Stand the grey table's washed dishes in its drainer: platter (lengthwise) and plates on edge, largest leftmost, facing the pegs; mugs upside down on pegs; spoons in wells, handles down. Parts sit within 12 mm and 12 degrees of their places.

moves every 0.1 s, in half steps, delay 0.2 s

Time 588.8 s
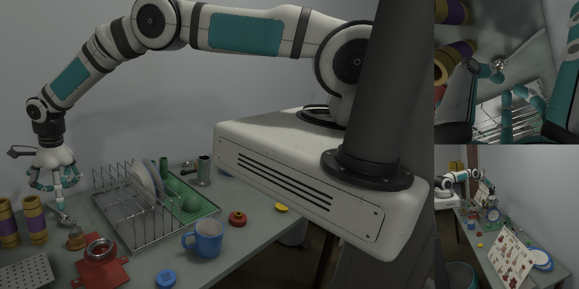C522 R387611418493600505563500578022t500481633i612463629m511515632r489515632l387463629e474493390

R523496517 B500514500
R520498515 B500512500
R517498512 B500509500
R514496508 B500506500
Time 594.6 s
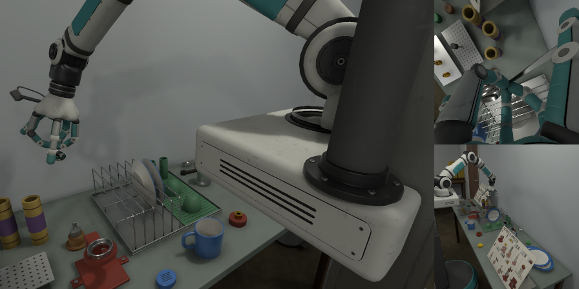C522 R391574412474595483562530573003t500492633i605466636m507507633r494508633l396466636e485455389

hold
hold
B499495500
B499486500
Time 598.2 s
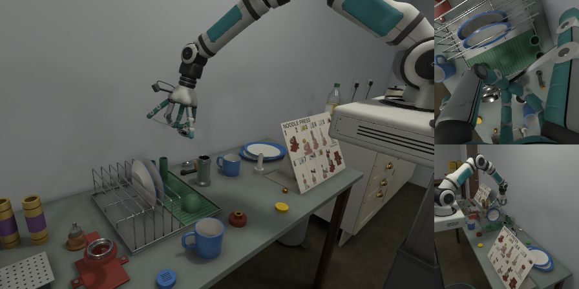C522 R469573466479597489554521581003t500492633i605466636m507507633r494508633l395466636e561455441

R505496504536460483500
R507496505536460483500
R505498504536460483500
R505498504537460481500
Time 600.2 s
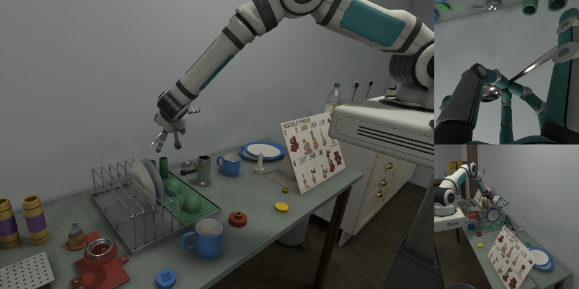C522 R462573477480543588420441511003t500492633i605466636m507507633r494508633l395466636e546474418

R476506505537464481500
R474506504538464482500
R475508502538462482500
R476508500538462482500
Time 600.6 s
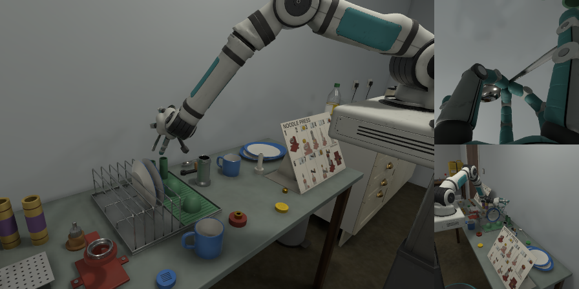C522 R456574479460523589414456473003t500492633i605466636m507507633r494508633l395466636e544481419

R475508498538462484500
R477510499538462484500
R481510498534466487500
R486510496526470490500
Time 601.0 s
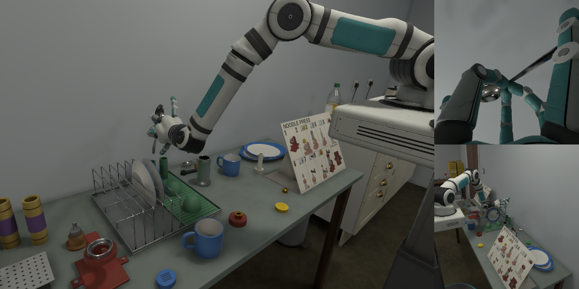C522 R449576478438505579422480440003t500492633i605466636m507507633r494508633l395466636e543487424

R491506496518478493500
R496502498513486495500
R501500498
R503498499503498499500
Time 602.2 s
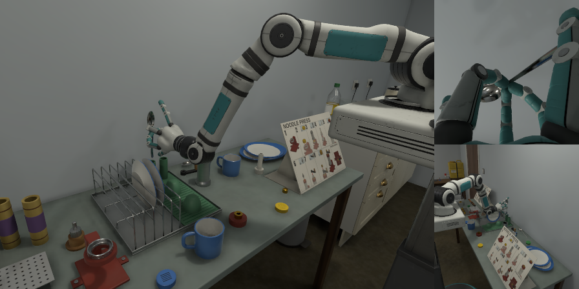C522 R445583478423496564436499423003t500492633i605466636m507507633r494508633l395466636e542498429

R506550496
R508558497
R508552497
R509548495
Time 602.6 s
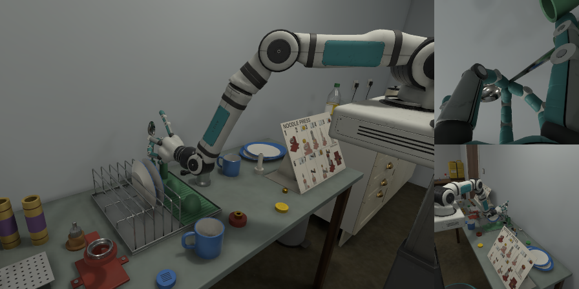C522 R445594477423496564436498423003t500492633i603467638m507507633r494508633l395466636e542508429

R506540496
R504532495
R503522497l501500500
R505512498
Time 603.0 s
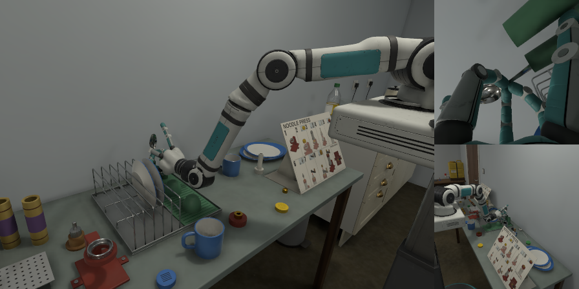C522 R446604477423496564436498423003t500492633i604466637m507508633r494508633l395466636e543518428

R505504498r503496497
hold
Rm497497496
hold
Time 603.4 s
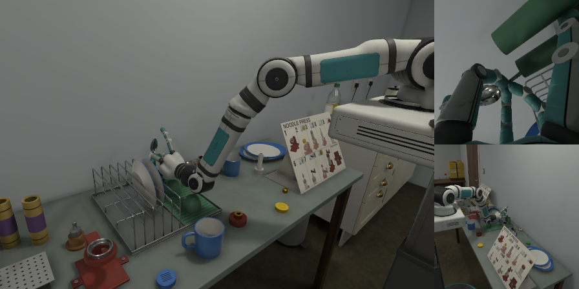C522 R446607476423496564436498423003t500492633i604466637m507508634r494508633l396466636e543520428

Rt500502499m497497497r502497498
Rt500501499m499499499r501499499
R503496499t500499500m500501500r500501500
R503494499m501501500
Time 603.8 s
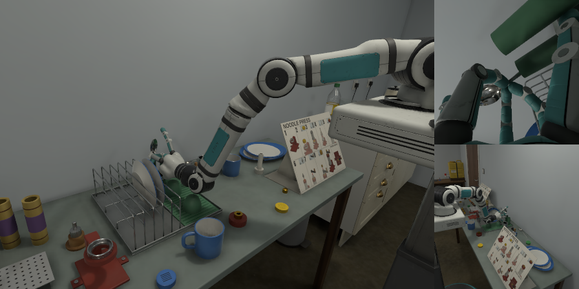C522 R446607476423496564436498423003t500492634i604466637m507508634r494508633l396466636e543520428

R503492499t500499500m501501500r499501500
R503492499t500498500m501501500
Rt500496500m501503500r498502500
R504494502t500493499i503499498m503505499r496505499l497499498
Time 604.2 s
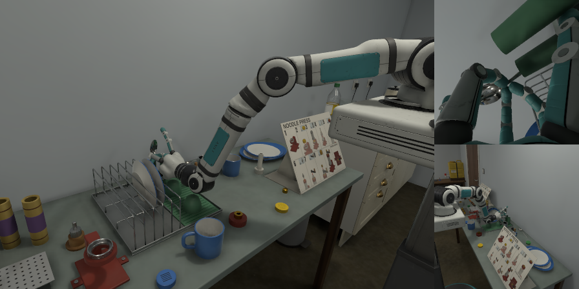C522 R446607476423496564436498423006t500491634i604466636m508509634r493509633l396466636e543519428

R504492502t500491499i505498495m504506499r495507499l494498496
Rt500494499i506498495m502504499r497505500l494498495
R503494499t500497500l495499496
R506494496m500501500l497499497
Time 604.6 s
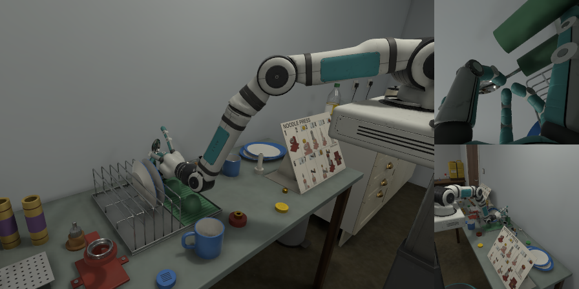C522 R446606476423496564436498423019t500482633i608465634m511514633r489514632l391465633e543518428

R512492492i504499497
R519490486498500499500
R524484480496500498500l499500499
R530474476497500497500
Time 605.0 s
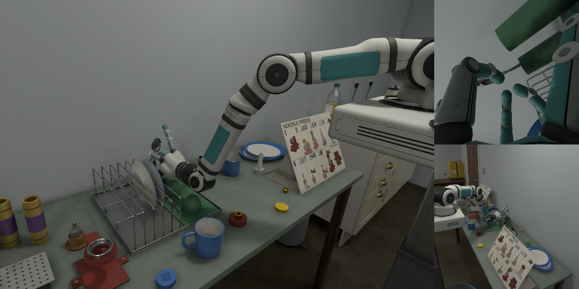C522 R448605475423497564436498423022t500481633i611464631m511515633r489515632l388464630e543515427

R535462476498500495500
R535452476496500494500i502499498
R532448477493502495500
R526456481495502496500
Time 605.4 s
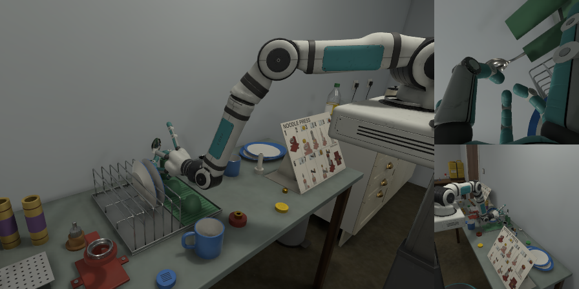C522 R454599470423501563437498423022t500481633i611464631m511515633r489515632l388464629e541502425

R518472488i501500499
R509486495
R503494497500500500500
hold
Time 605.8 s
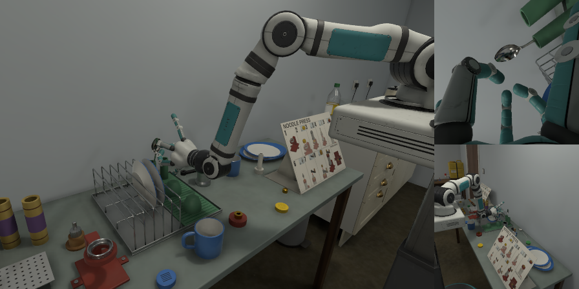C522 R458592466423505564436498423022t500481633i613463629m511515633r489515632l387464629e542493423

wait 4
R500498500
hold
hold
hold
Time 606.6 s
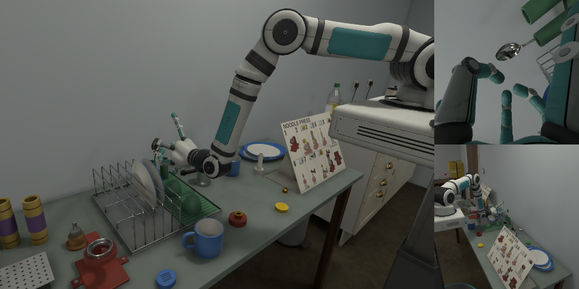C522 R458592466423505564436498423022t500481633i611464631m511515633r489515632l387464629e542493423

R505488498t500497500m502503500r498503500
R507478499498504499500t500493500m504506500r496506500
R508470508496514500500t500492500m505507500r495507500
R510466517492524499500
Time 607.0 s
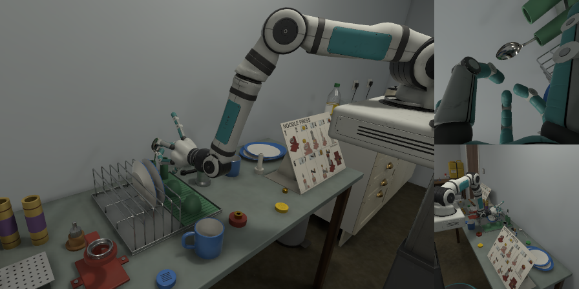C522 R458590466424505565435498424028t500478633i611464631m513517633r487518632l387464629e542491422

R510464528484536497500
R510464537477548499500
R509466539470556500500
R506470537462560503500
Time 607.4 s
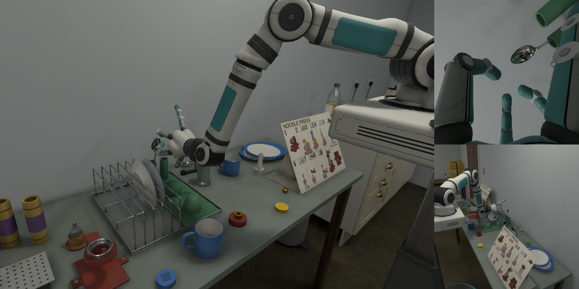C522 R461583472443514581418491443039t500472633i611464631m516522633r484523633l387464629e544483419

R503474532456558507500
R501476527452554510500
R501480522451550513500
R498484519447548516500
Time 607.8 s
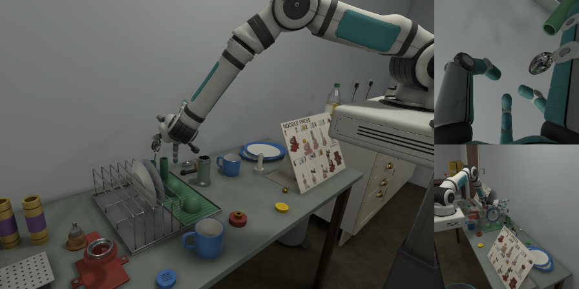C522 R462579480478540589404476487040t500472633i611464631m516522633r484523633l387464629e545478419

R493488516444544517500
R487492514442540518500
R485496513441536520500
R482500512441534525500
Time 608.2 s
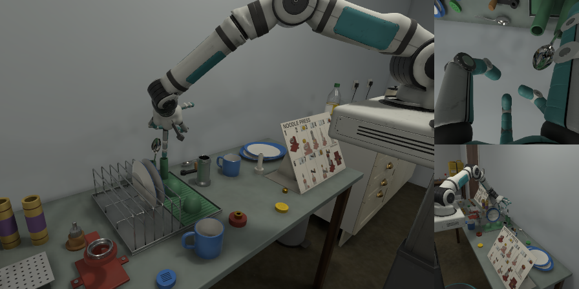C522 R460577483498572570410468530040t500472633i611464631m516522633r484523633l387464629e546476426

R477506512440532526500
R476510511440530526500
R476516511442528527500
R476520511447524527500
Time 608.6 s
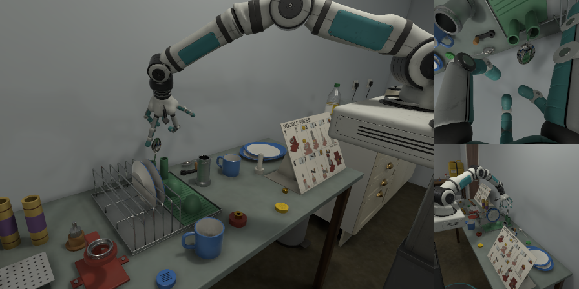C522 R454579484495594534427473563040t500472633i611464631m516522633r484523633l387464629e548479437

R481526509455520524500
R484528506465516520500
R491534500479508513500
R495538496490504507500
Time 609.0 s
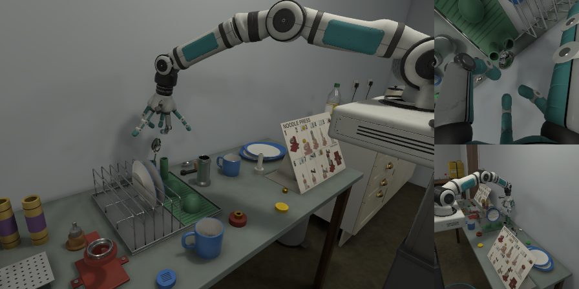C522 R448585486481598503442486580040t500472633i611464631m516522633r484523633l387464629e549487447

R499538493
R501536494
R502532495
R502526496
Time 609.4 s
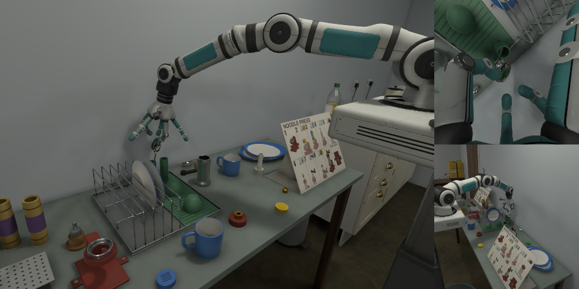C522 R447593485478598500444488582040t500472633i611464631m516522633r484523633l387464629e548494448

R502518496
R502510496
R503502499
hold
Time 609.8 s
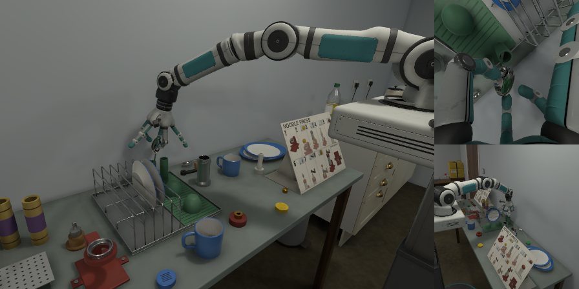C522 R446598484478598500444488582040t500472633i611464631m516522633r484523633l387464629e548498448

hold
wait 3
R505496498
hold
hold
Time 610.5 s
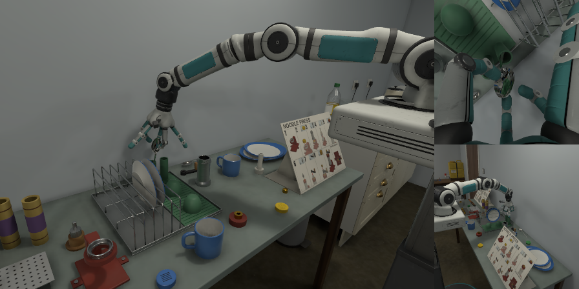C522 R446598484478598500444487582040t500472633i611464631m516522633r484523633l387464629e548498448

hold
Rt500505500m498497500r502497500
Rt500506500m497496500r503496500
Rm497496500r503496500
Rt500505500m497496500r503496500
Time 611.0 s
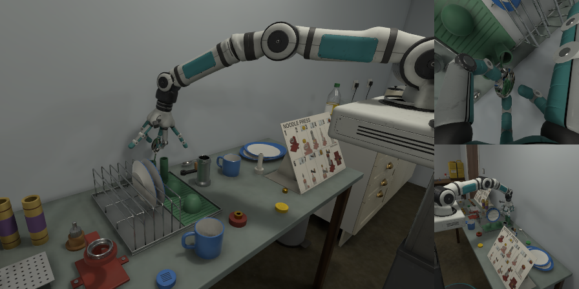C522 R446598484478598500444487582034t500476633i611464631m515521633r485521633l387464629e548497448

Rt500504500m497496500r503496500
Rt500504500m497496500r503496500
Rt500504500m497496500r503496500
Rt500505500m497496500r503496500
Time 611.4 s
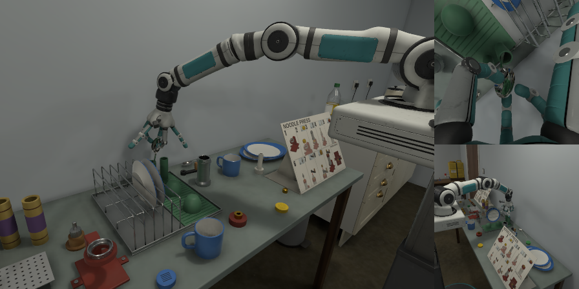C522 R446598484478598500444487582023t500481633i611464631m512516633r488516633l387464629e548497448

Rt500505500m497496500r503496500
Rt500505500m497495500r503496500
Rt500505500m497495500r503496500
Rt500505500m496495500r503496500
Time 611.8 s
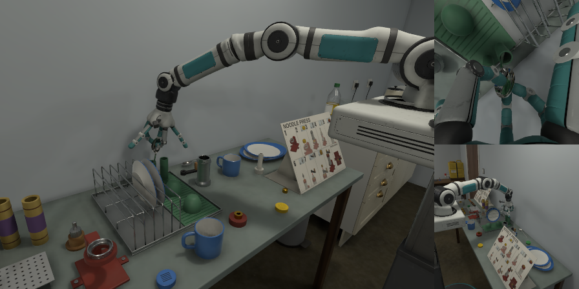C522 R446598484478598500444487582012t500487633i611464631m508511633r492512633l387464629e548497448

Rt500505500m496495500r503495500
Rt500501500m498499499r503495499
Rm499500498r505495500
Rt500503498m497497497r502498498
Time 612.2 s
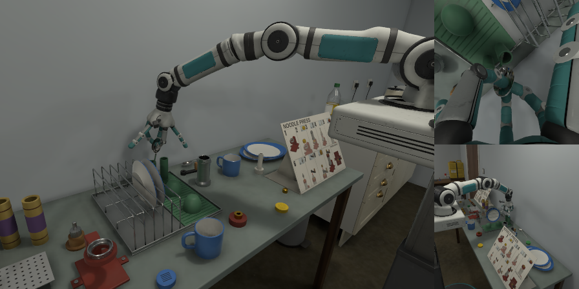C522 R446598484478598500444487582004t500491634i611464631m506508635r493508634l387464629e548497448

Rt500505496i499500500m496495496r503498496l503501503
Rt500506496i496501503m495495496r503497495l506502505
Ri494502505
Ri495502504l506502505
Ri497501502m496495496l506502505
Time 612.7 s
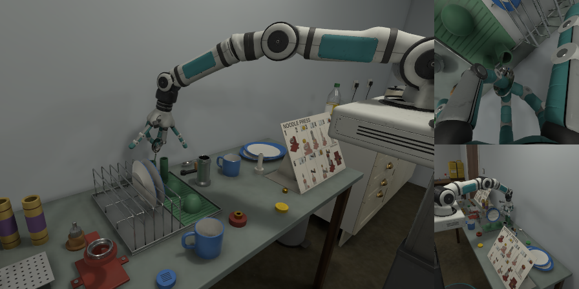C522 R446598484478598500444487582003t500492633i606465635m506508634r493507634l391465632e548498448

Ri499501501l506502505
Ri500500499l506502504
R503496497i501500499l507502504
R502494495504500500500l507502504
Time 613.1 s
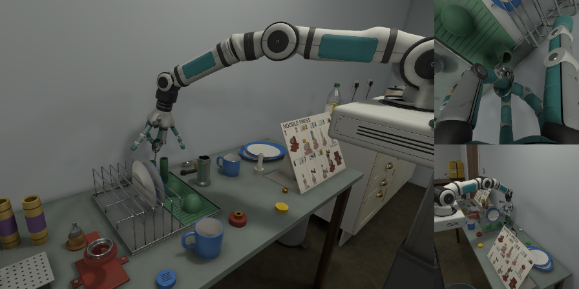C522 R446598484478598500444487582003t500492633i599468641m506508634r493507634l398467638e548498448

R500492489512500499500r504496495l507502504
R499492482517500496500l507502504
R498494480519500495500l506502503
R496494479521500496500
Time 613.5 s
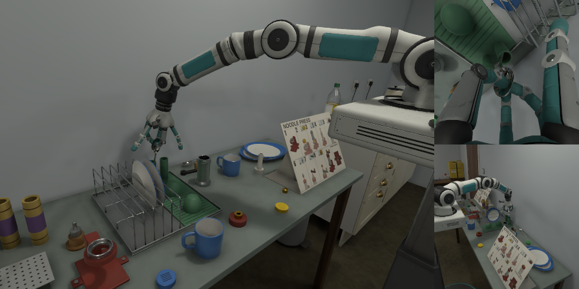C522 R446597482479598505444484581003t500492633i596469643m506508634r493507634l406469642e547495445

R498496480519500497500
R500498480517502496500
R501502487514502497500
R501502492
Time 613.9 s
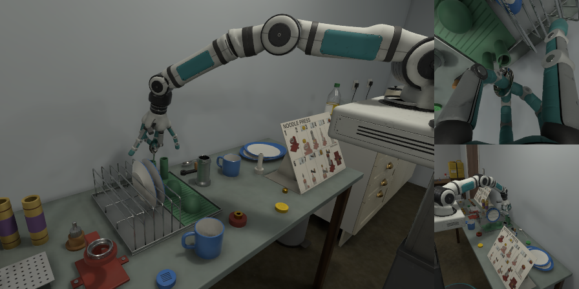C522 R445597479482596519443474578003t500492633i595469643m506508633r493507634l410471645e545493439

hold
R504498500
hold
hold
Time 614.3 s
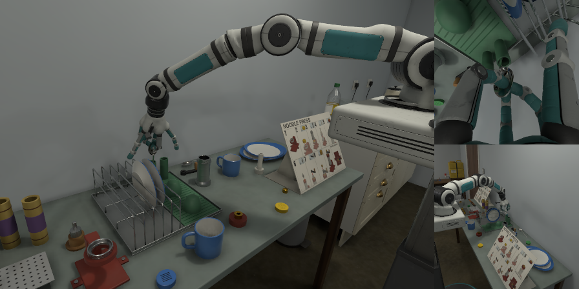C522 R445598477483596524444471577003t500492633i595469643m506507633r493507634l410471645e545494437

Rt500502498i502499499m498497498r502498497
Rt500500501i501500500m500499500r500499500
Rt500499500m500501500r500501500
Rm501501500r500501500
Rt500499499r499501499
Rt500498499i502499499m501501499r499501499l498500499
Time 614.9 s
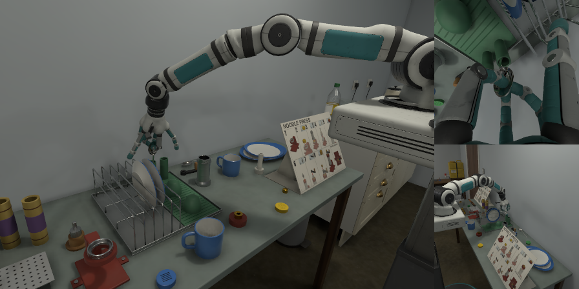C522 R445598477483596524444471577005t500490633i595470644m507509634r493508634l410471645e545494437

Rt500494499i505498497m502504499r498504499l495498497
Rt500491500i510496493m504506500r497506500l486495492
Rt500490500i513495490m505508500r495508500l484495490
Rt500490500i510497492m506509500r494509500l488496492
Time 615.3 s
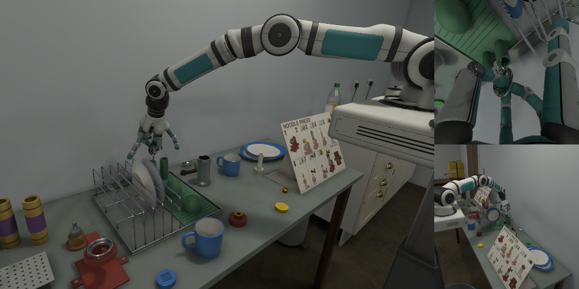C522 R445598477483596524444471577014t500485632i598468641m509512633r491511633l405469642e545494437

Rt500492500i505499496m505507500r495508500l490497492
Ri505498495m503505500l493497494
Rt500498500i505498495l494498495
hold
